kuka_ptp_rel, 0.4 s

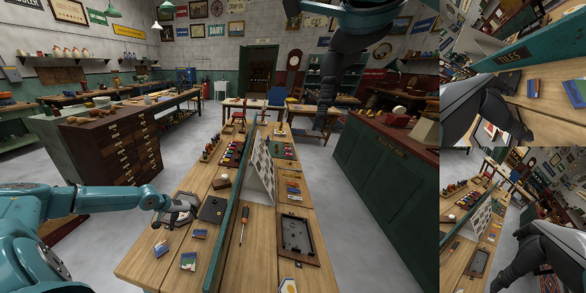R joints 118 -7 -60 59 62 -110 58, 484 46 588, 0 0 -100, 100 0 0, 96, tips 15 -12 123, 21 106 124, 4 106 125. L joints 6 78 -35 102 71 -25 -4, 389 417 65, 0 1 -100, -92 39 0, 91, tips 15 6 124, 21 -100 126, 4 -100 125. Torso joints 438. Base. Camera 108 50 663, 74 48 -47, 55 -84 0

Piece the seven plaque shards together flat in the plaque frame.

R: PTP_REL {A1 0.01, A2 -0.05, A3 -0.01, A4 -0.08, A5 -0.01, A6 0.02, A7 -0.02}
L: PTP_REL {A1 -1.87, A2 1.50, A3 -3.70, A4 9.46, A5 8.76, A6 -0.07, A7 -21.50}
L: GRIP(91.0)
